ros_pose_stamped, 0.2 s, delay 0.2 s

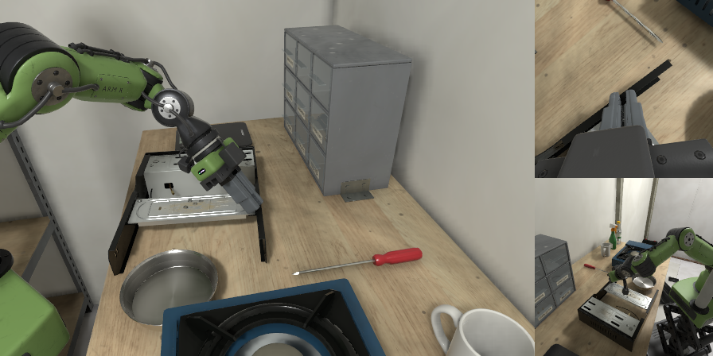R 231 508 939, 63 13 -77, 20 -98 0, 8. Camera 563 84 1335, -48 69 -54, 83 56 -2
pose: {position: {x: 0.2314, y: 0.5080, z: 0.9391}, orientation: {x: -0.935, y: -0.095, z: -0.341, w: 0.034}}
gripper: {position: 0.0075}

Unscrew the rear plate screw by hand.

pose: {position: {x: 0.2318, y: 0.5080, z: 0.9397}, orientation: {x: -0.925, y: -0.162, z: -0.338, w: 0.058}}
gripper: {position: 0.0003}
